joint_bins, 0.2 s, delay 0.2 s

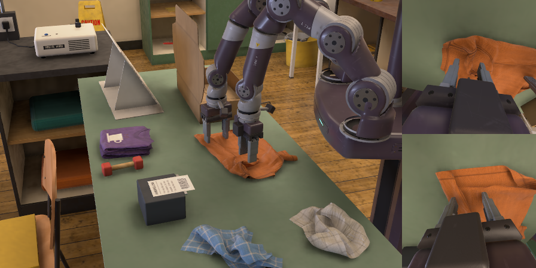R joints -8 43 21 93 -1 23 70, 461 -135 26, 0 0 -100, -88 -48 0, 59. L joints -28 36 15 115 0 14 57, 359 32 54, -1 0 -100, 48 -88 -1, 45. Torso joints 729. Base. Camera 419 1347 815, 6 -88 -47, -100 -6 -1

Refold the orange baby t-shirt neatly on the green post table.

128 130 129 127 128 127 128 160 128 134 129 124 128 125 128 114 128 128 128 128
